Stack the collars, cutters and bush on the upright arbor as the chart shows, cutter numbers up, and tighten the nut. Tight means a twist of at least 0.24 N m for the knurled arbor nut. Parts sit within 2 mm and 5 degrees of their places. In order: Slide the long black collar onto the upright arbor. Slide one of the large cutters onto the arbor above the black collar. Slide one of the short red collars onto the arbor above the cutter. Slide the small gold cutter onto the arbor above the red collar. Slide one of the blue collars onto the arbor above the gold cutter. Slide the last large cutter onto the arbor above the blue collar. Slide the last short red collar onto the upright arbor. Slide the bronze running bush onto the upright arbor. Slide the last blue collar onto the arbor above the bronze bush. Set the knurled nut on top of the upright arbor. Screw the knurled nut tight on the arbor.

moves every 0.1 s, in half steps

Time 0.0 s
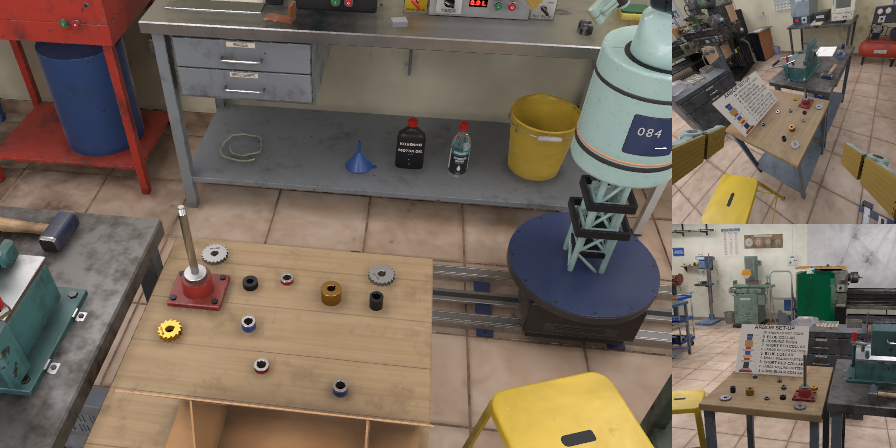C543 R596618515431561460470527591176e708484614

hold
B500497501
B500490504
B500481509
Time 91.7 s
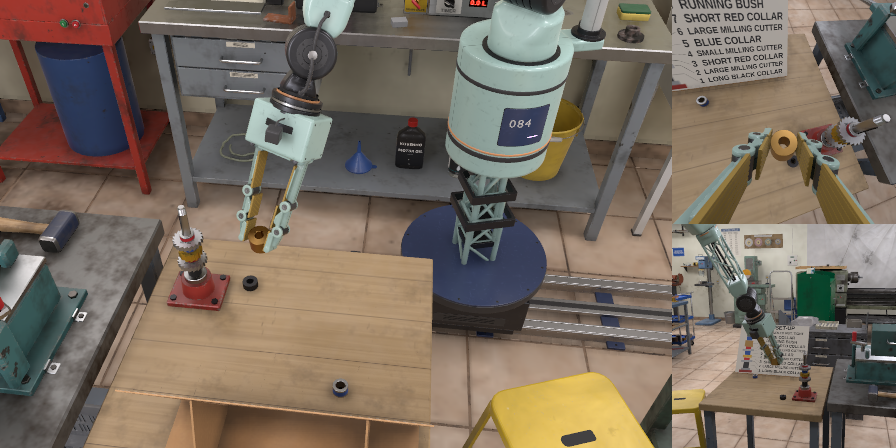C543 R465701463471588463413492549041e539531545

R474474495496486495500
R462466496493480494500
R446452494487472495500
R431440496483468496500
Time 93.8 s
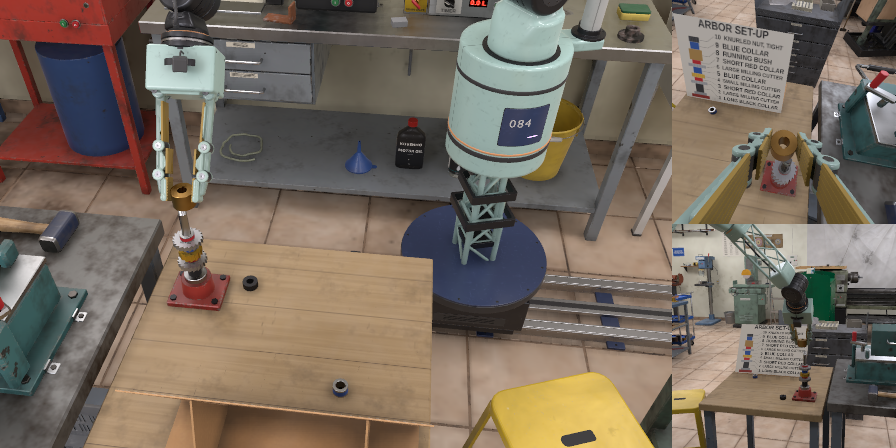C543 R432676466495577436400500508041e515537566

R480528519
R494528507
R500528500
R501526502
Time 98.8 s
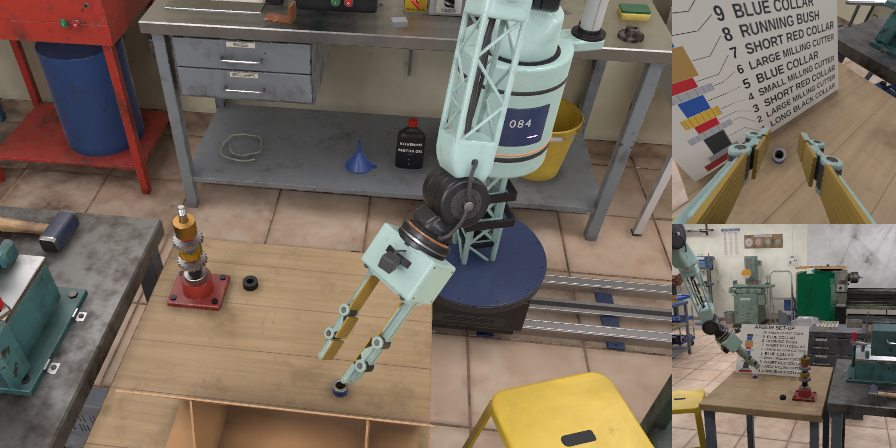C543 R503726411447575460439499579048e569560498

hold
hold
R500500500
hold
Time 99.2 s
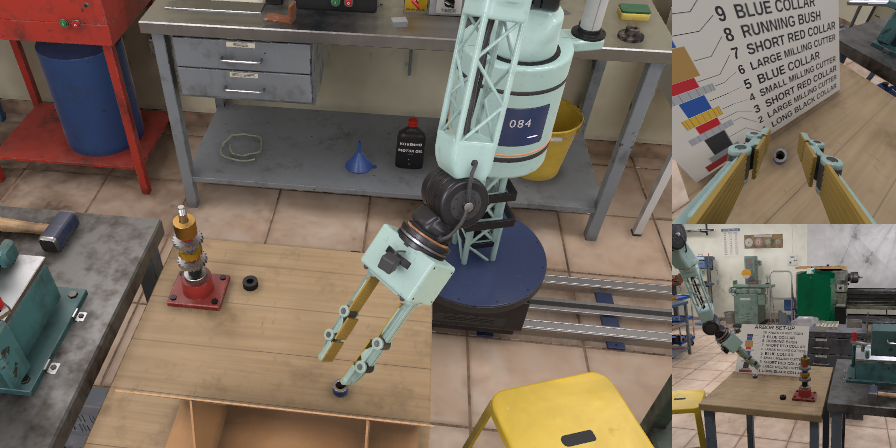C543 R503727411447574459438500579048e568560498

hold
R500510500
R500524500
R499540498
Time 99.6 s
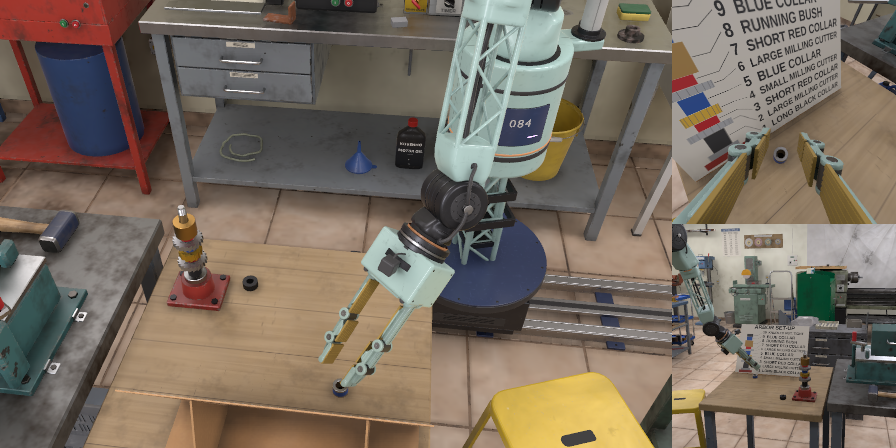C543 R503728411447574459438500579048e568562497

R500548500
R500548500
R500538500
R502526499
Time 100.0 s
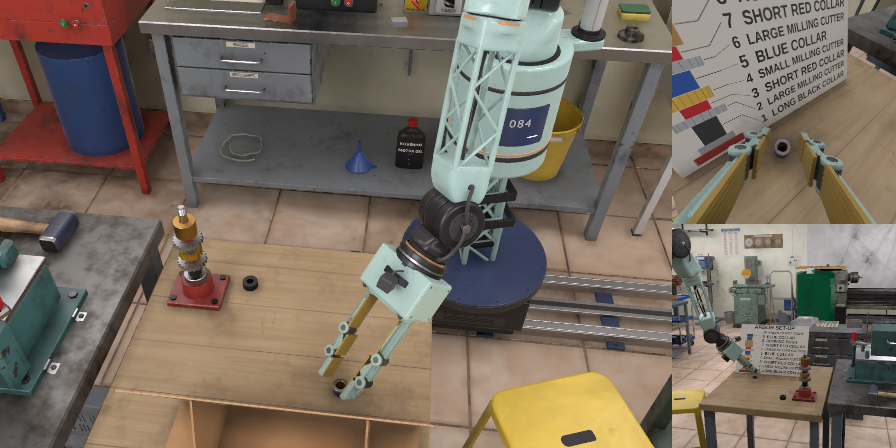C543 R502738411447574459438499579048e566569493

R502514499
R500504500
hold
hold
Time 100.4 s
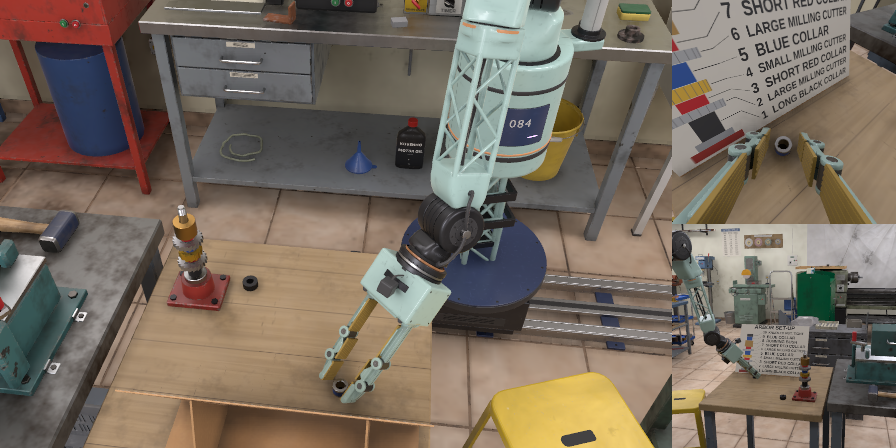C543 R503740410447574459438500579048e566571492

R500500500500500500460
R500500500500500500460
R500500500500500500460
R500500500500500500463
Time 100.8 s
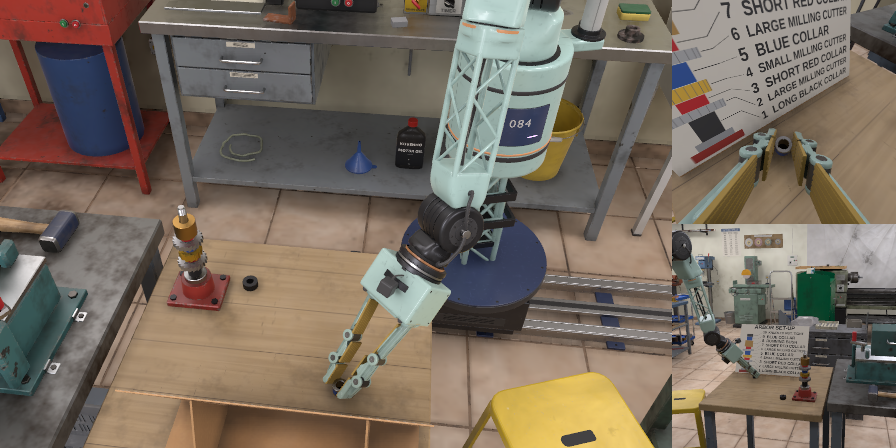C543 R503740410447574459438500579027e566571492

hold
hold
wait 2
R500486500
R495470504
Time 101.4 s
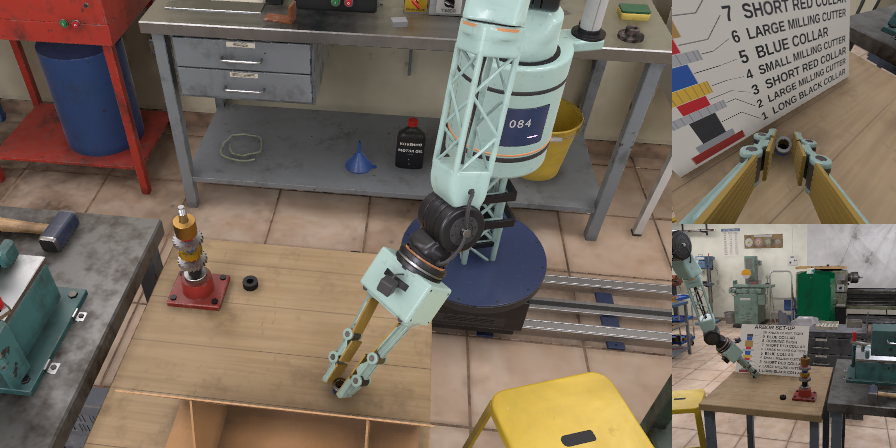C543 R503739410447574459438500579026e566570492

R483448516504494494500
R468434526509488490500
R450432542514480486500
R438440549515474483500
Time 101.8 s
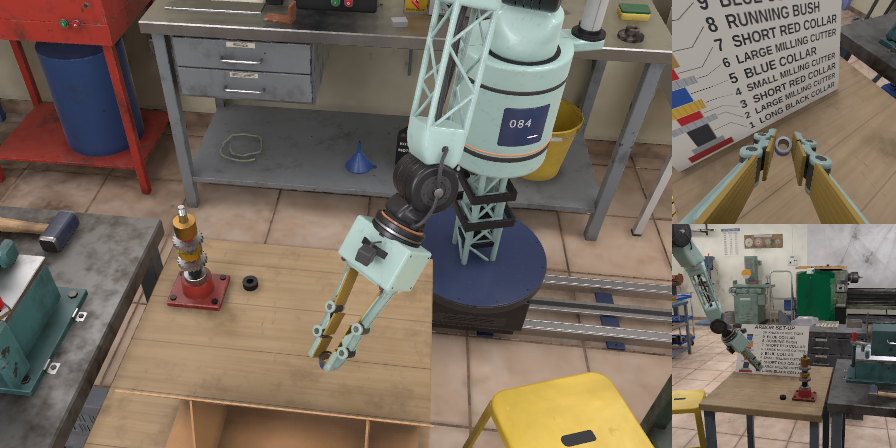C543 R495725417456580459430498572026e561558502

R435450551514468481500
R440454549512466482500
R447456544510466483500
R451458538506466484500
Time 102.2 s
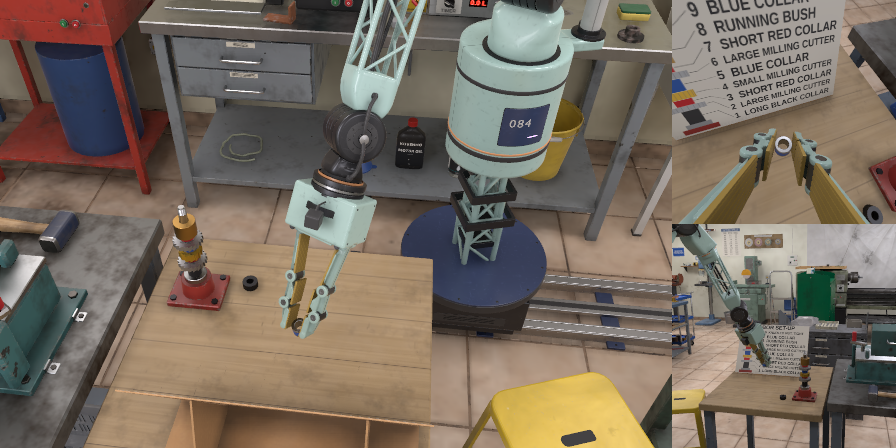C543 R483716427475587458415501553026e546548518

R452460535505464485500
R454460530501462487500
R457462533500462489500
R458464530498464490500
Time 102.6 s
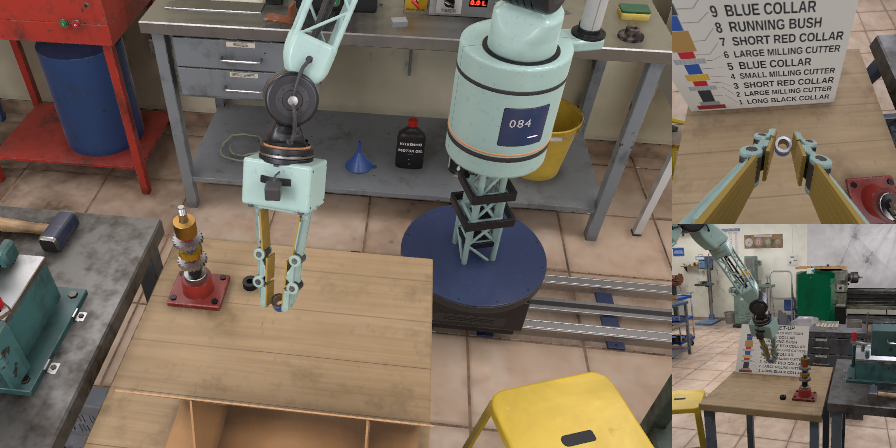C543 R473708434494589456404507529026e535546530

R459466532498464490500
R461470531495462489500
R460470529494462490500
R459468528492464492500
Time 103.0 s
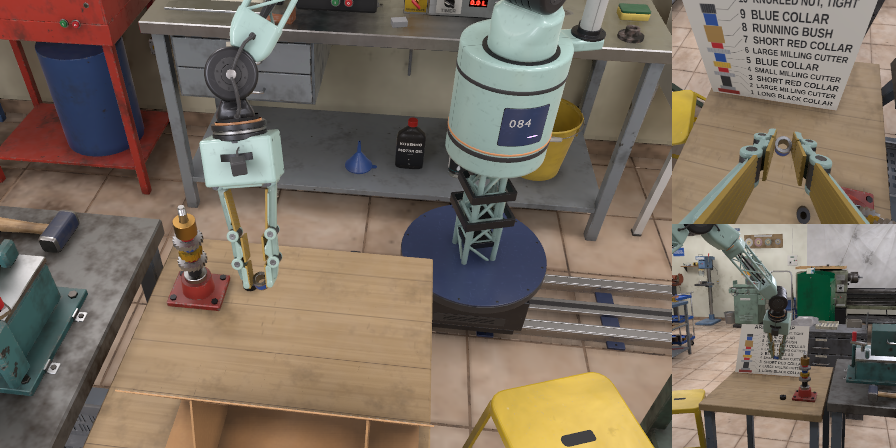C543 R466702440509589454401513505026e524549538

R462468529491464493500
R463470531489464494500
R462470529487464495500
R462470529487464495500
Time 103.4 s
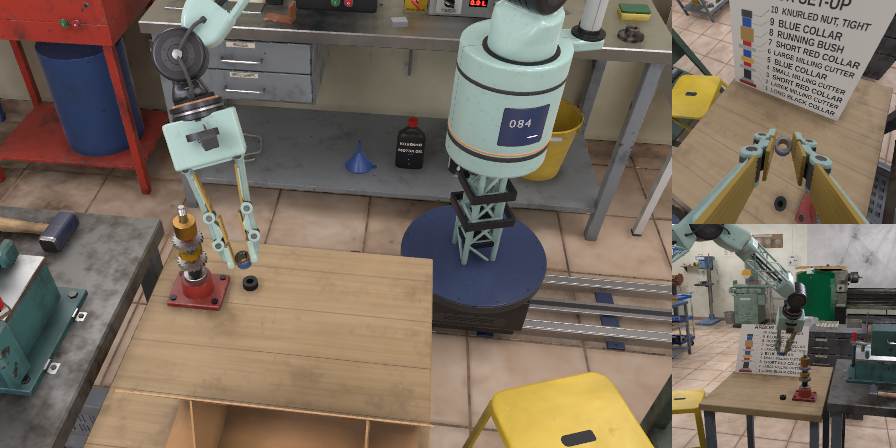C543 R457694446526584453404515475026e514554544

R461470531488464496500
R459470532486464497500
R459468532484464498500
R457470533484464498500
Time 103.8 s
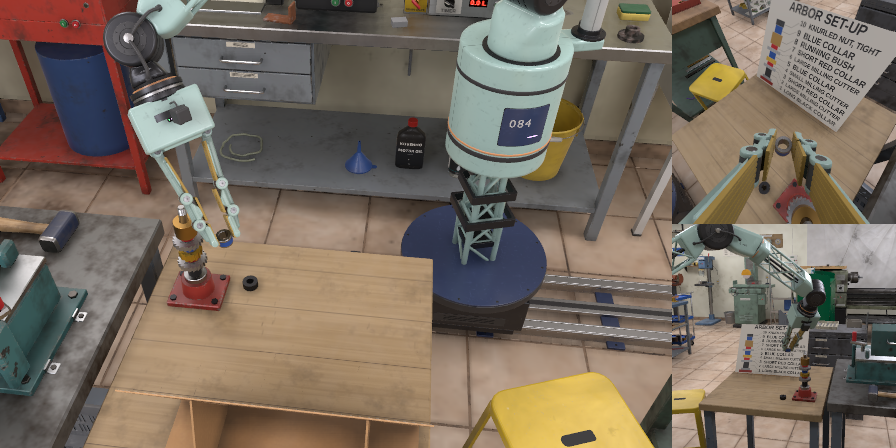C543 R448687453539580454415512449026e504562548

R454468536485466500500
R451466538483468501500
R451466540483470501500
R453468539486472502500
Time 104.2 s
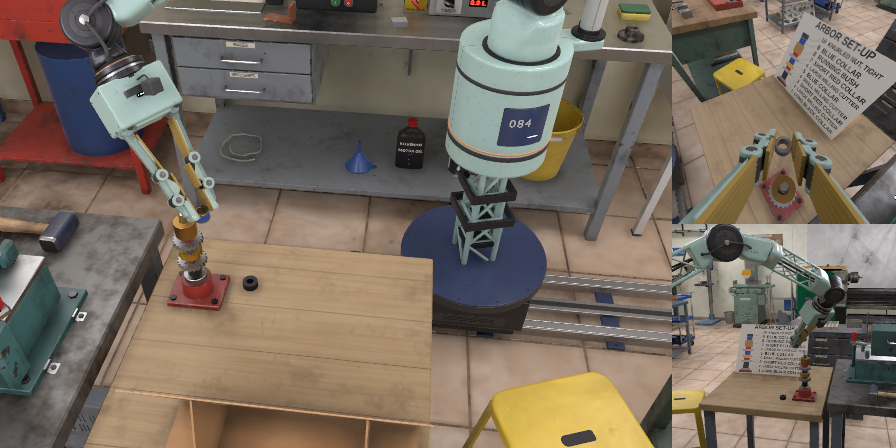C543 R438680462548576456429504430026e495572553

R460474534487480501500
R468482526492488501500
R481490517496494500500
R492496508
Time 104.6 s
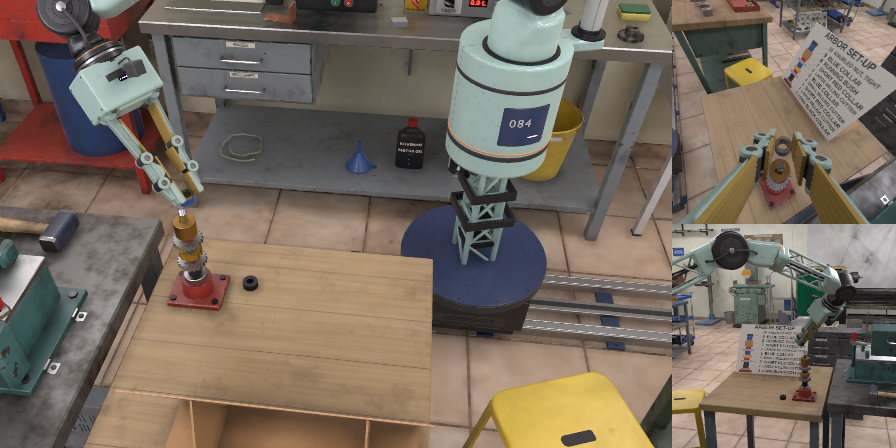C543 R432676467551574456435500424026e489578556

R496500502
hold
hold
hold
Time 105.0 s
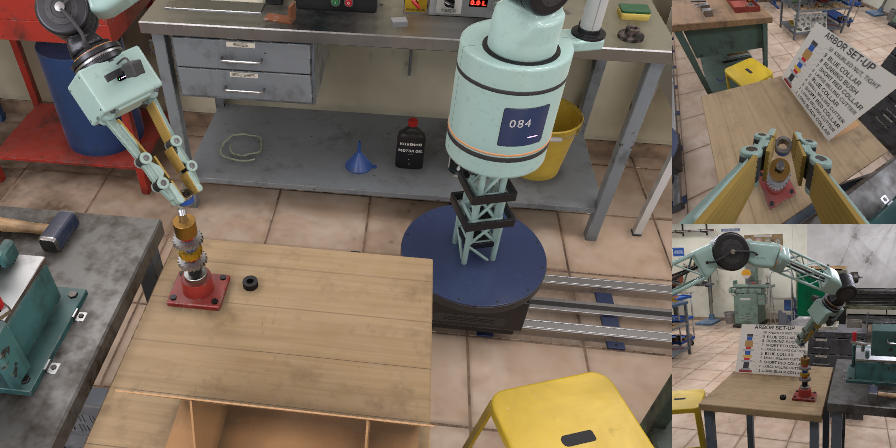C543 R432676467551574456435500424026e489579556

R492502508
R484506513
R480518515
R483530511
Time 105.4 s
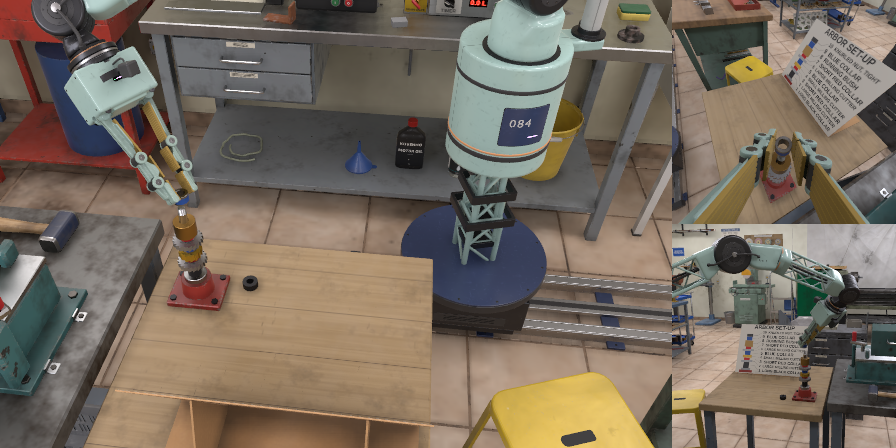C543 R429678469551574456435500424026e487581557

R490534506
R497530503
R500528500
R500530500
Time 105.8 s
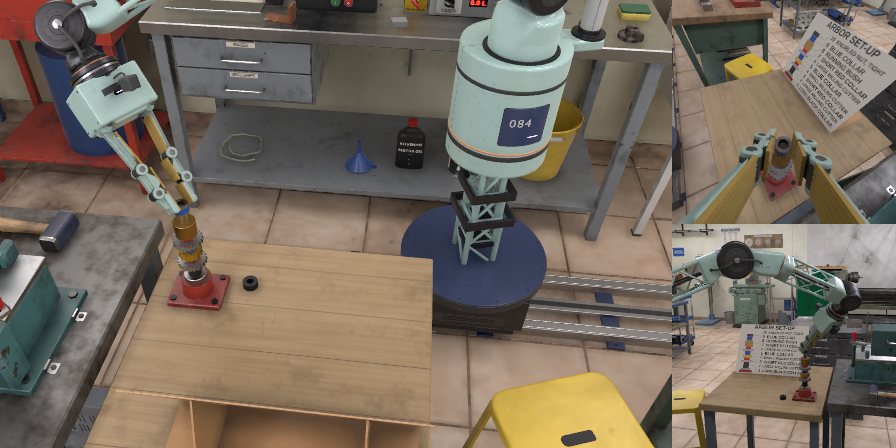C543 R428685470551574456435500424026e485586557

R500528500
R500524500
R500514500
R500508500501502502517
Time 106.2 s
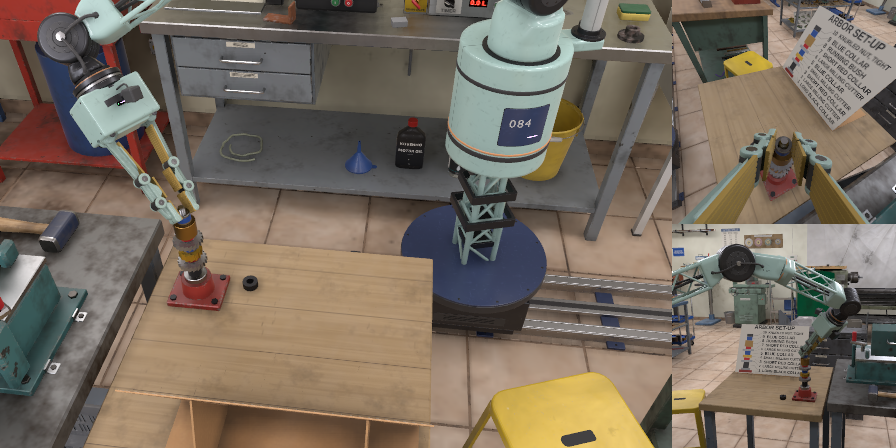C543 R428690470551574456435500424026e484588557

hold
R500500500500500500500
hold
hold
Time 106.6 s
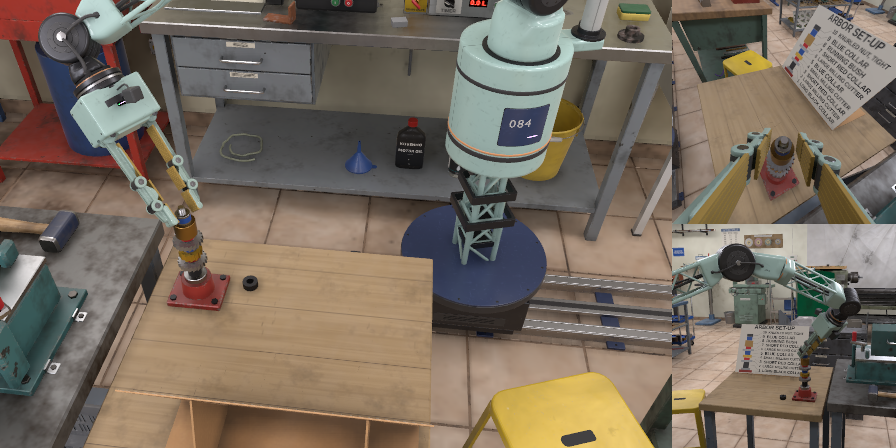C543 R428690470551574456435500424044e484587557

hold
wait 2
R494492507
R489482515500502500500
R489470526497512497500
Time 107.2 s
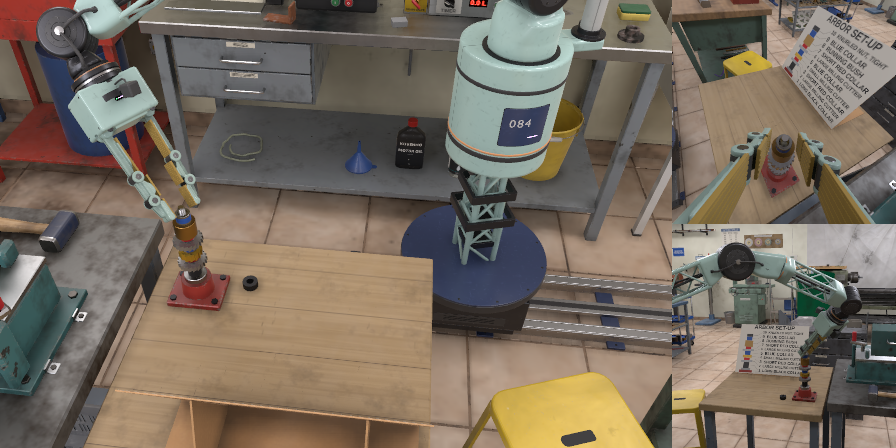C543 R427688471550574456434500425044e484587558

R495464530492524492500
R503462529491532489500
R511466521490534487500
R518470516493536488500
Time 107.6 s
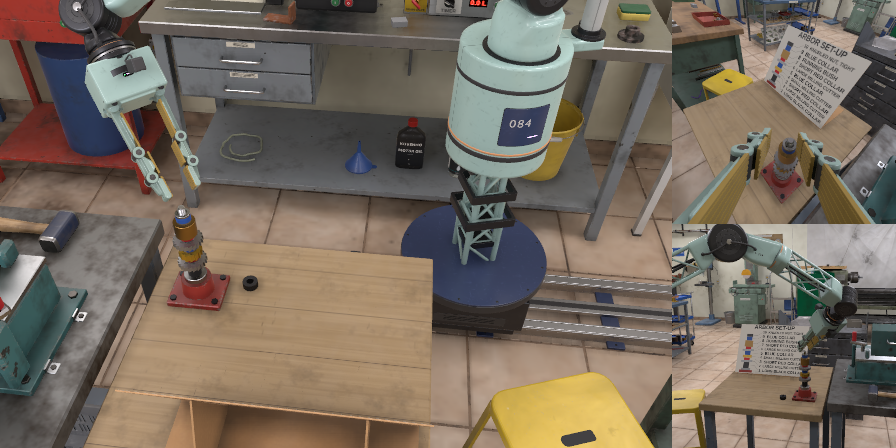C543 R428680477544566439418502443044e487572568

R520472516495536487500
R521474513497536488500
R520478511497536488500
R525480507499536487500
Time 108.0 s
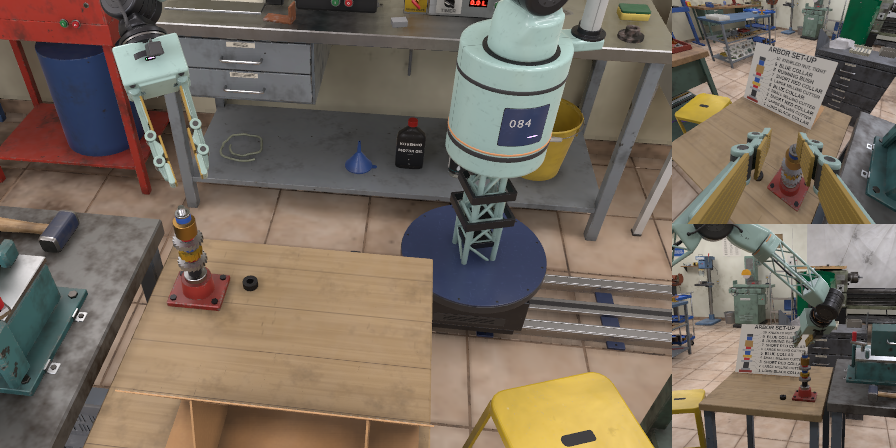C543 R432675479530560426406508468044e494556576

R526484506502536488508
R528488504502536488500
R527492502504536490500
R528500499506536489500
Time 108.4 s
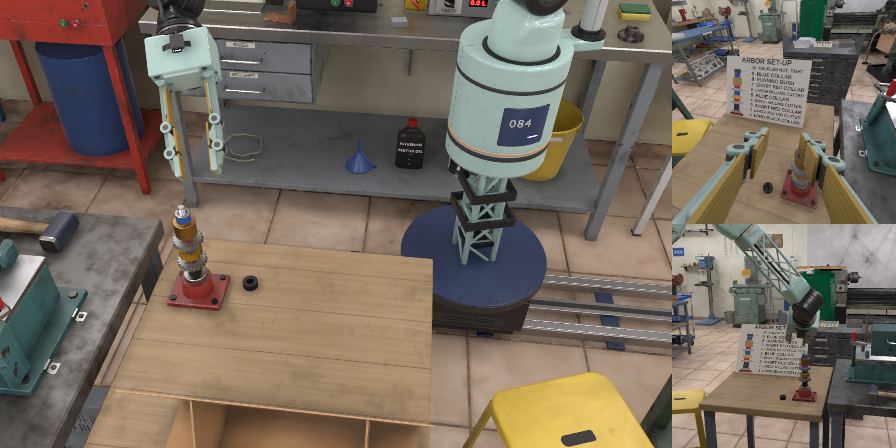C543 R438673480514559420402517495052e504543579

R526508496506536489500
R521516493509536490500
R518522490511536489500
R515524489511536491500
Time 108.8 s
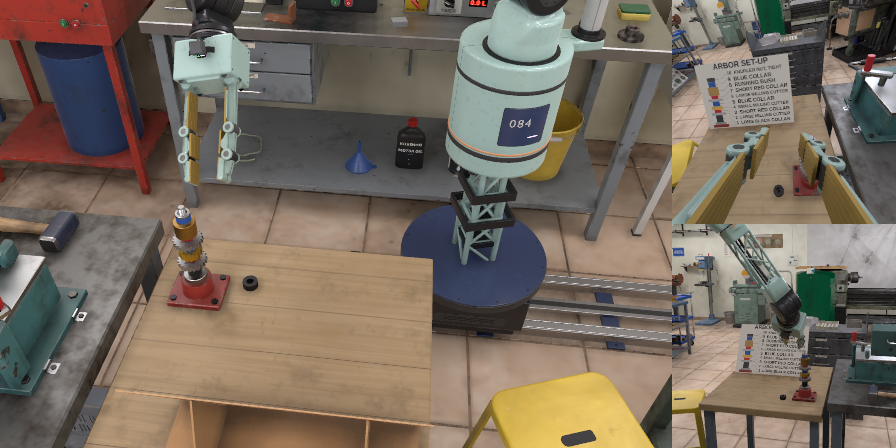C543 R442677478497562421406525523052e512534577

R511528491511538491500
R510528494514538492500
R508528494514538492500
R508530494514536492500
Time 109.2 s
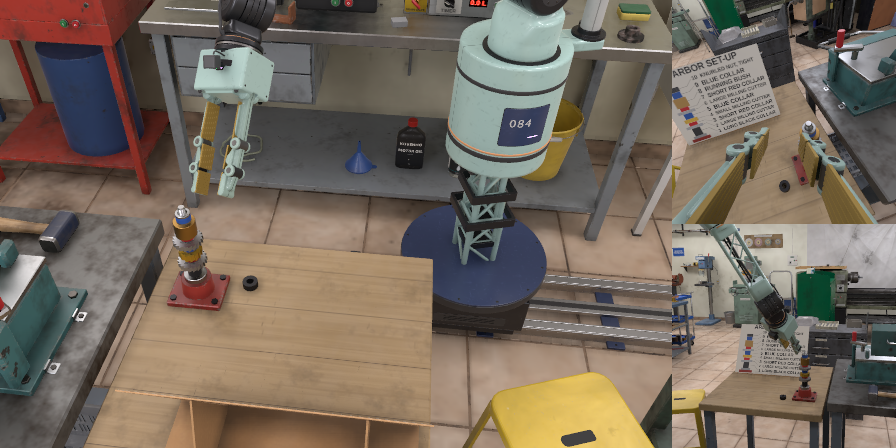C543 R444682477483567428416528547052e520530571

R507532495516536491500
R508530494516538491500
R508528494517538493500
R507530495517538493500
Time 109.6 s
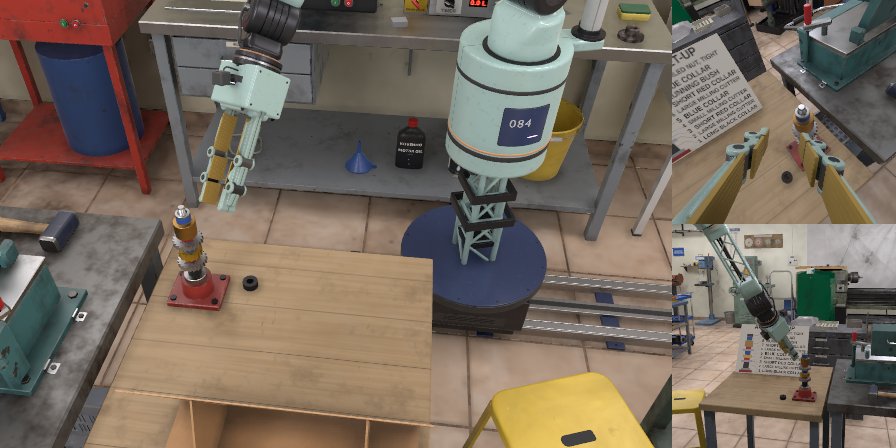C543 R446690476469576443436528572052e527528563

R507530495516538491500
R507530495515538489500
R506528493513536490500
R504528494513536490500
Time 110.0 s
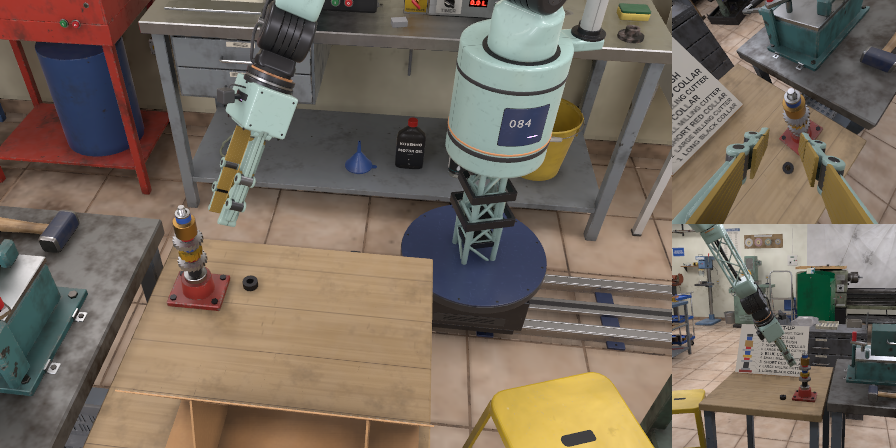C543 R448697476463584460461525588052e532529555

R507530495513538490500
R506530493512538488500
R503528492512536486500
R504528494511536485500
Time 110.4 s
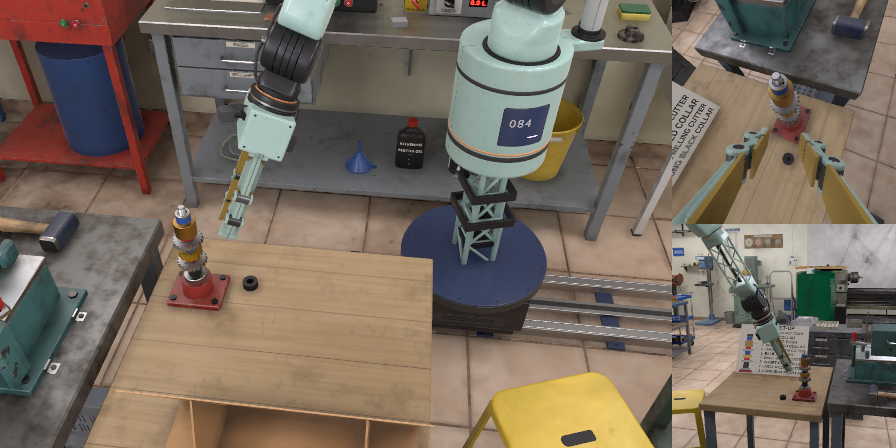C543 R449703475462589475485521597052e534534546

R505530496508536484500
R505534496506534484500
R506534498506534482500
R507534497505534481500
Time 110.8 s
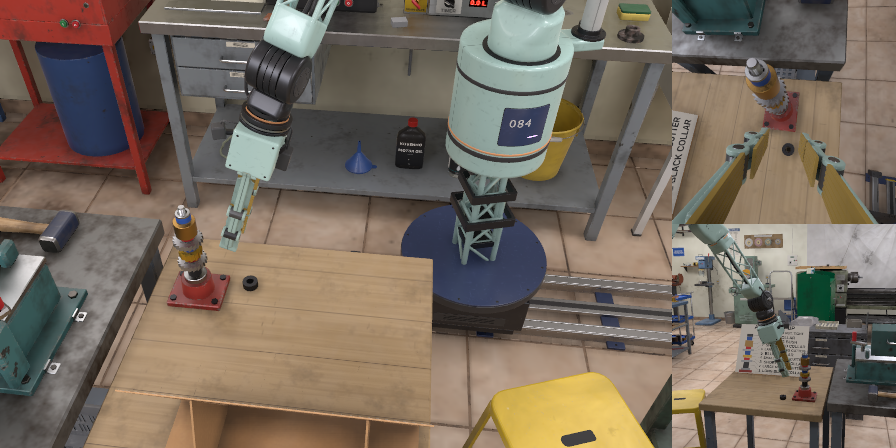C543 R451710475470595489513516598052e532541539

R509534496505532481500
R509536496504532479500
R509538496502532478500
R507542497501532476500
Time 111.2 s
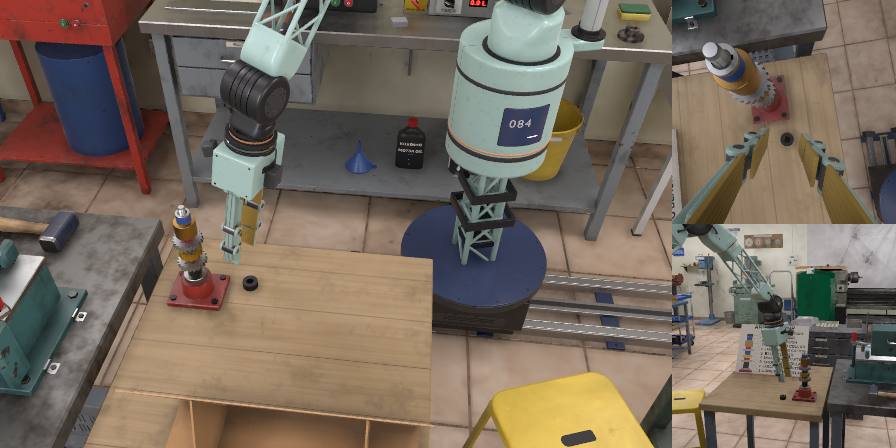C543 R453718474485599498542508590052e527550534

R508542499501530476500
R507540497500524478500
R508534499499518483500
R506524500498512490500
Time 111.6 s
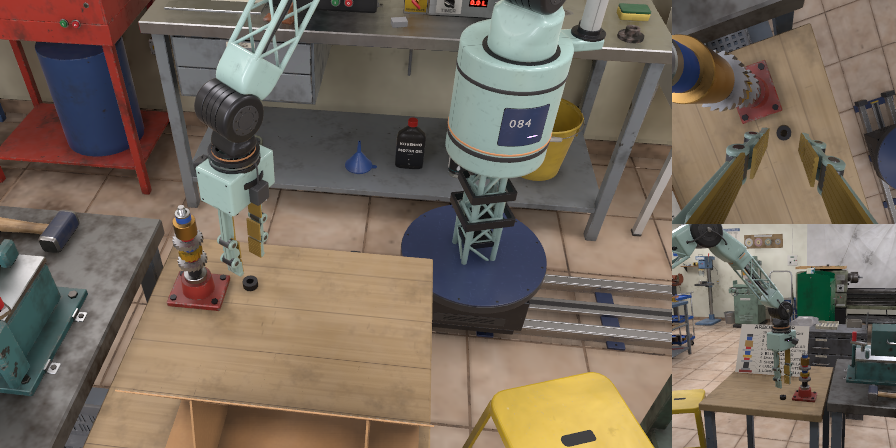C543 R455726473499600501558500582052e519560531

R504518498
hold
hold
hold
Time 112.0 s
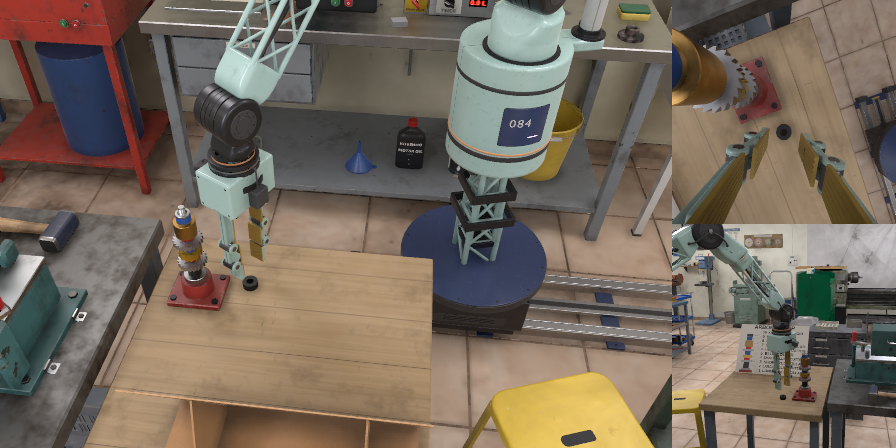C543 R455728473500600500558500581052e518561531

R500512500
R500526500
R500540500
R500546500
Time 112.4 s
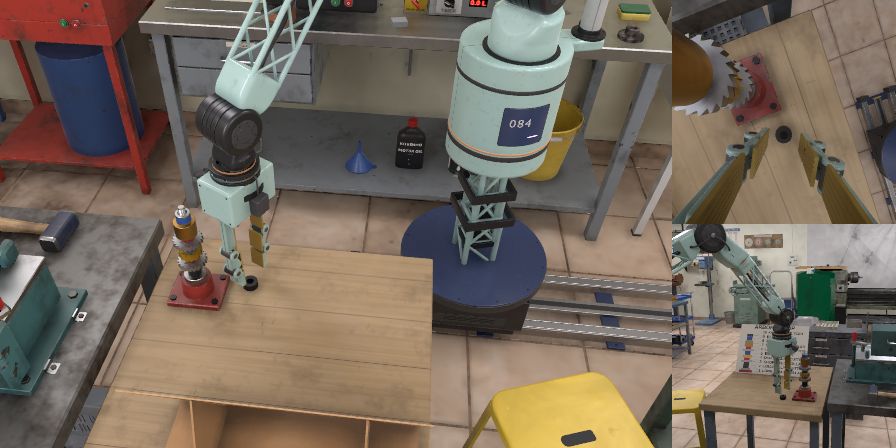C543 R455734473500600500558500581052e517564530

R499546498
R500540500
R500526500
R500514500
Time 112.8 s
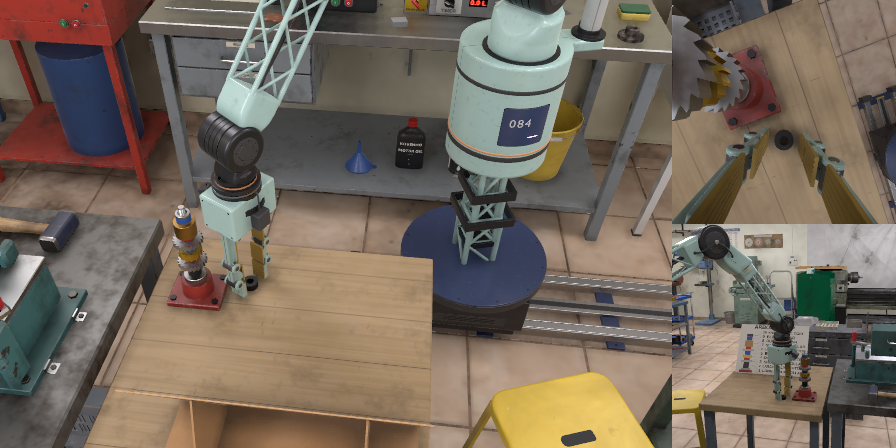C543 R455741473500600500558500581052e514570528

R500504500
hold
hold
R500500500500500500460
R500500500500500500460
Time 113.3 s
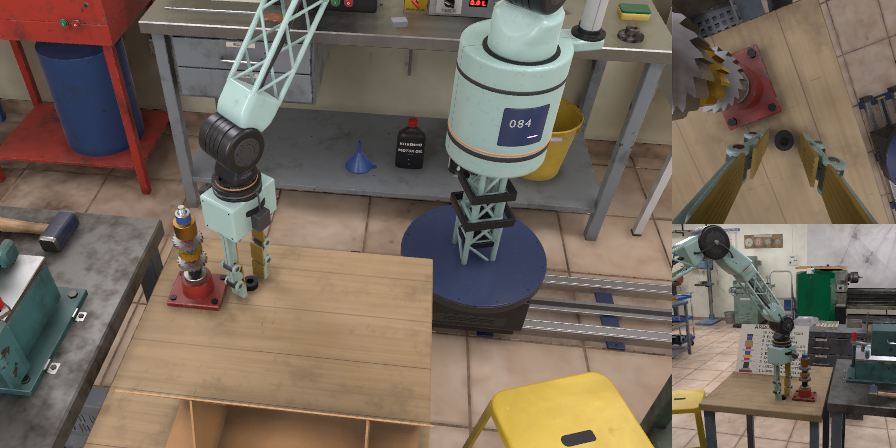C543 R455741473500600500558500581052e514570528

R500500500500500500460
hold
R500500500500500500460
R500500500500500500490
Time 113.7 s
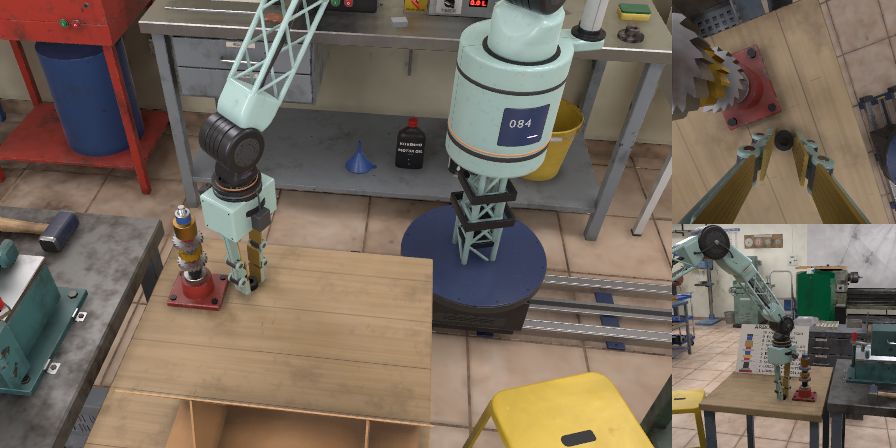C543 R455741473500600500558500581031e514570528

R500500500500500500490
R500500500500500500490
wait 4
R500486500
R498466501500498500500
R491434499500486500500
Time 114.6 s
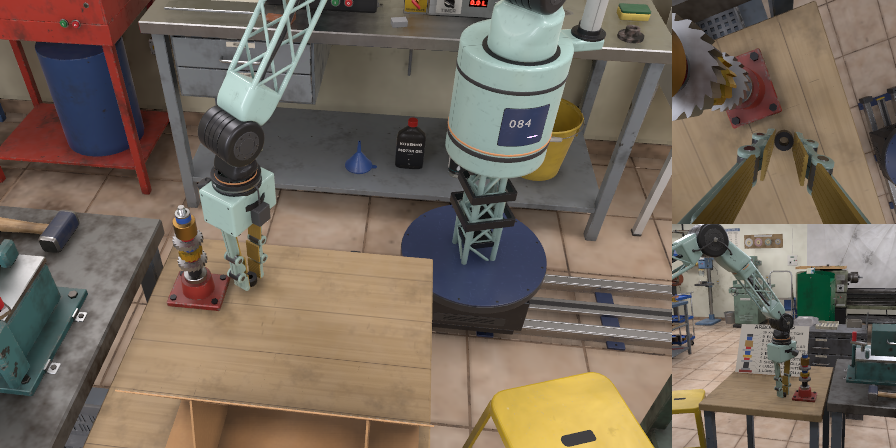C543 R455736473499600500557501582030e515568529

R481412497500474500500
R477406497501466497500
R479414496501464497500
R481426495501462497500
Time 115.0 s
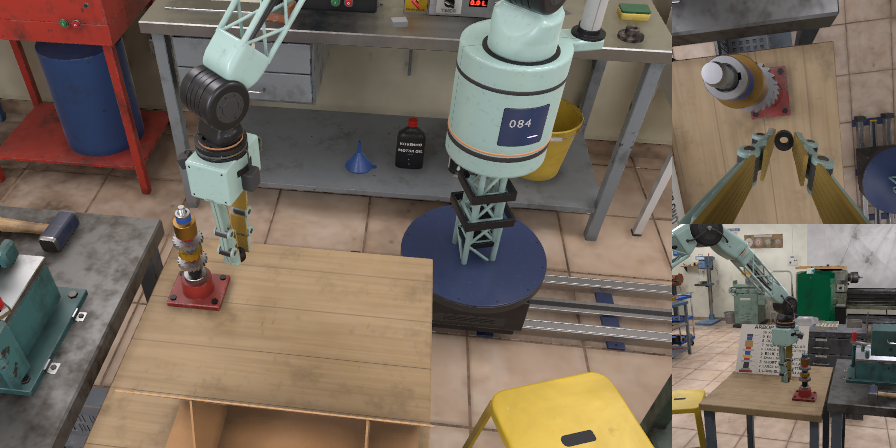C543 R451718472500600499534501594030e518559534

R482430494502460499500
R483432496504460498500
R485434495504460498500
R485432495501460497500
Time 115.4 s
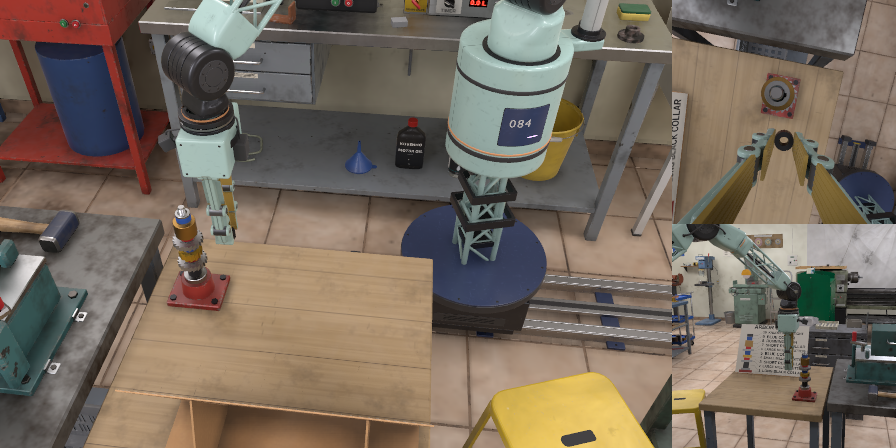C543 R447703471501600501504499600030e520554536

R485434495501462497500
R481430497501462497500
R477428497499462498500
R471426497498466501500
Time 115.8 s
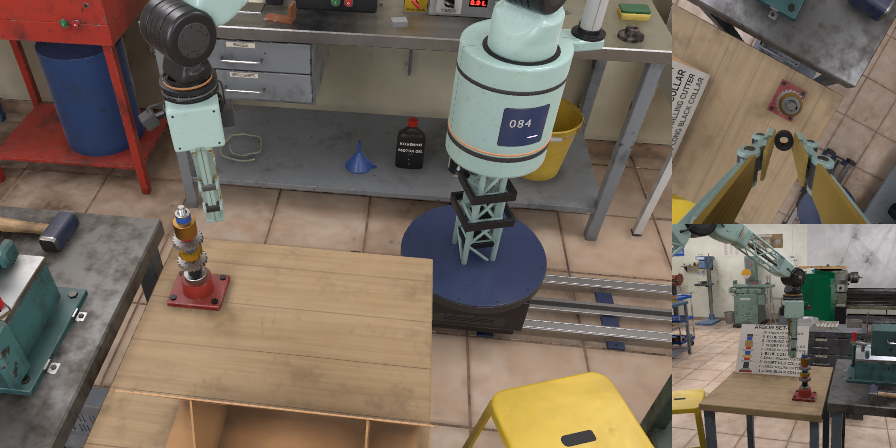C543 R444689471502600501479499598030e521550539

R464432496498470501500
R464448497499478503500
R469470498499488503500
R480486500
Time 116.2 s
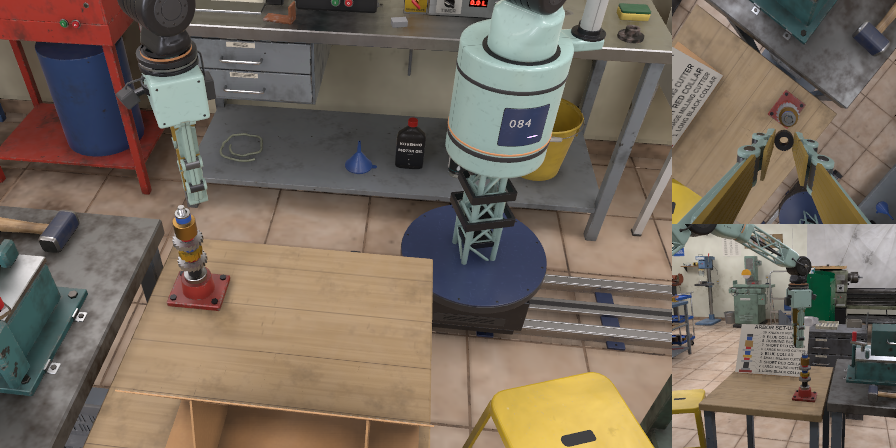C543 R436677470500600500462500593030e520550541

R487494499498498501500
hold
hold
hold
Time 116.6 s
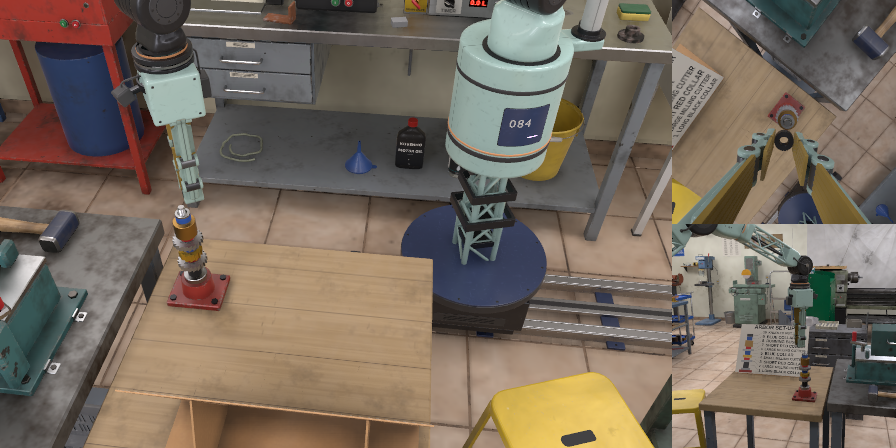C543 R435677470500600499462501592030e519550541

hold
R493502499
R483506496
R474514494
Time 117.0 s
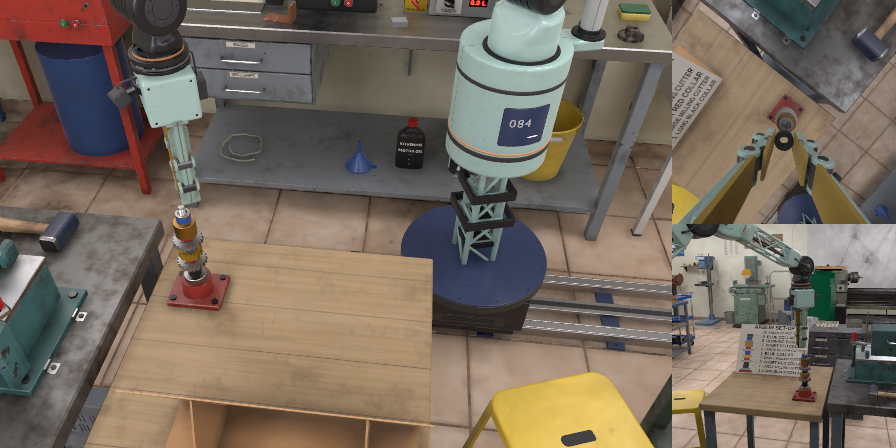C543 R433678470500600500462500592030e518552541

R471522493
R481524495501500502500
R492522497
R499516498
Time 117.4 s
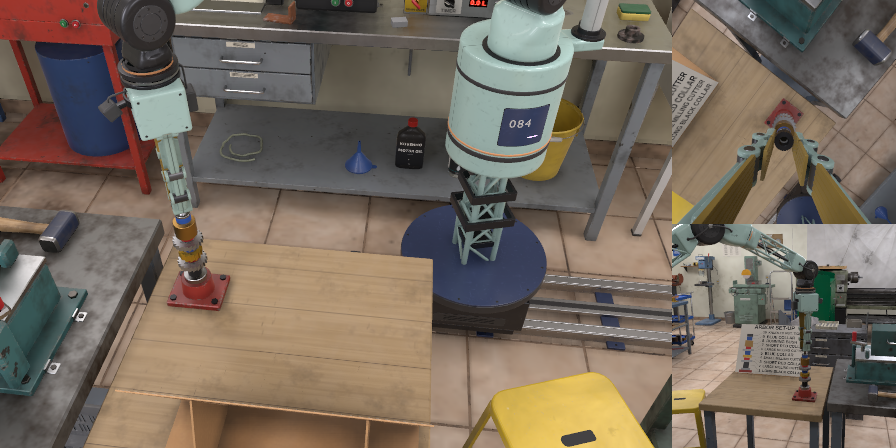C543 R429682469500600500462500592030e515558539

R500516500
R501512502
R501506502
hold
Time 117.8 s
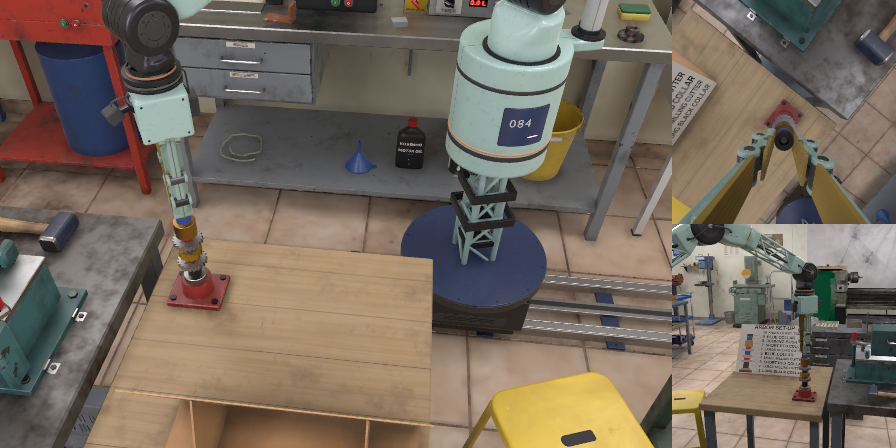C543 R429684469500600500462500592030e515558539

R500502500
hold
hold
R500502500500534500500
R500502500500568500500
